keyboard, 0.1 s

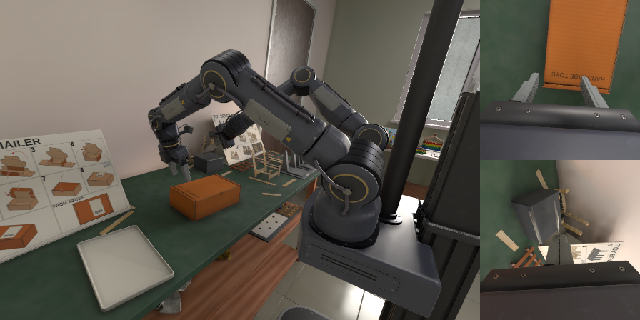R -86 286 1145, -41 55 73, -42 -82 39, 0. L -187 332 803, 20 95 23, 76 0 -65, 70. Base. Camera 461, 3 30 95, 100 -9 0

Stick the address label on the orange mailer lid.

R> d2 f1 s24 x1
